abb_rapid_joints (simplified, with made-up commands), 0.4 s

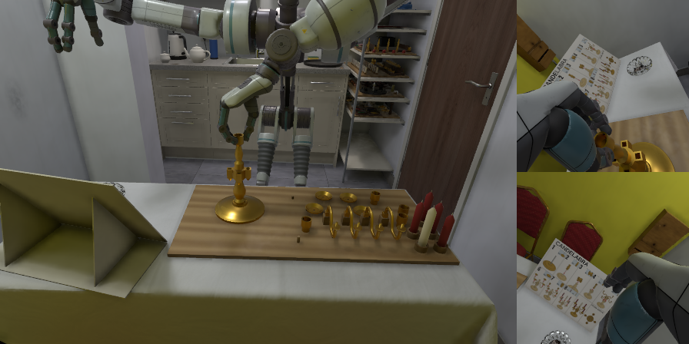R joints 33 97 14 113 89 -73 26, 604 -510 487, 0 0 -100, 100 0 0, 119, tips 21 -14 152, 30 130 154, 6 130 155. L joints 145 26 -127 117 77 -26 41, 620 -81 258, 1 1 -100, -52 86 0, 17, tips 22 -40 152, 34 -78 154, 8 -77 154. Torso joints 452. Base. Camera 1419 96 565, -88 -14 -46, -16 99 1
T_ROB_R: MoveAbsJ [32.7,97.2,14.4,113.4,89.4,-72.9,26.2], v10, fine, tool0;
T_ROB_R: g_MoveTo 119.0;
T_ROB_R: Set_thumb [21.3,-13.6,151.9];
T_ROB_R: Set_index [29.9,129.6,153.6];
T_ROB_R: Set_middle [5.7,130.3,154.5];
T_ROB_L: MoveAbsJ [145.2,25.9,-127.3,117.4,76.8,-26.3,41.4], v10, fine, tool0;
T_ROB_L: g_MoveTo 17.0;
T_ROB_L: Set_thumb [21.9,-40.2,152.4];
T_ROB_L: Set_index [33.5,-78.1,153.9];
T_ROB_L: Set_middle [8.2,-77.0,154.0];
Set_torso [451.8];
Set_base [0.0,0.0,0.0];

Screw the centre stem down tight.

T_ROB_R: MoveAbsJ [32.7,96.9,14.2,113.5,89.2,-73.0,26.2], v10, fine, tool0;
T_ROB_L: MoveAbsJ [134.8,30.7,-116.1,111.6,103.1,-32.7,-5.6], v150, fine, tool0;
T_ROB_L: g_MoveTo 2.4;
T_ROB_L: Set_thumb [24.2,-64.0,143.9];
T_ROB_L: Set_index [31.5,-66.5,150.4];
T_ROB_L: Set_middle [7.9,-64.2,148.7];
Set_torso [453.4];
Set_base [0.1,0.1,0.0];
